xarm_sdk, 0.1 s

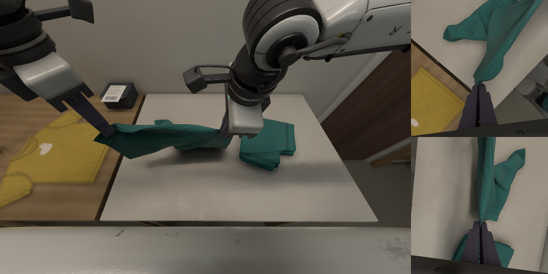R 377 -51 985, 23 8 -97, 97 -1 23, 3. L 345 225 1039, 6 0 -100, -65 -76 -4, 3. Base. Head 0 54. Camera 143 0 1291, 58 0 -81, 0 -100 0
right.set_servo_cartesian([377.5, -50.8, 985.0, 166.5, -4.8, 90.6])
right.set_gripper_position(20)
left.set_servo_cartesian([345.2, 224.6, 1039.4, -178.0, -2.7, -40.8])
left.set_gripper_position(18)
base.move(0.0, 0.0, 0.0)
head.move(0.1, 54.4)

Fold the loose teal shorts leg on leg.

right.set_servo_cartesian([366.1, -50.8, 974.5, 167.5, -4.8, 90.6])
right.set_gripper_position(2)
left.set_servo_cartesian([332.3, 224.4, 1027.3, -178.1, -2.0, -42.8])
left.set_gripper_position(3)
base.move(-0.3, 0.0, 0.0)
